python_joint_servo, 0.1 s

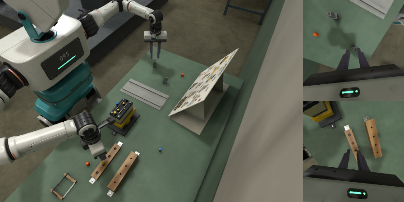R joints 103 44 -106 107 -83 81 0, 441 -192 92, 0 1 -100, 87 -49 -1, 28. L joints 116 101 -111 116 -92 96 -41, 310 484 95, 0 0 -100, -85 -53 0, 31. Torso joints 373. Base. Camera 781 -351 882, -31 52 -80, 86 52 1
right.servo_j([1.801, 0.773, -1.849, 1.870, -1.440, 1.407, 0.009])
right.gripper.move(0.028)
left.servo_j([2.024, 1.758, -1.945, 2.030, -1.614, 1.670, -0.722])
left.gripper.move(0.031)
torso.move(0.373)
base.move(0.000, 0.000, 0.000)

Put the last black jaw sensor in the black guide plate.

right.servo_j([1.772, 0.802, -1.885, 1.856, -1.480, 1.369, -0.031])
left.servo_j([2.025, 1.757, -1.943, 2.030, -1.613, 1.674, -0.722])
torso.move(0.372)
